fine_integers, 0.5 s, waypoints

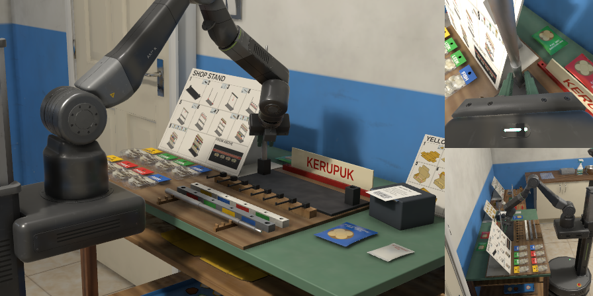R 697 62 118, 40 58 -71, 82 -57 0, 23. Base. Camera -607 -1383 617, 60 76 -26, 78 -62 1
69724,6230,11790,-23151,-12131,-9516,2336,0,0,0

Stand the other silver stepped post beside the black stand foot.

65874,3710,13025,-23669,-9692,-8453,3036,0,6,0
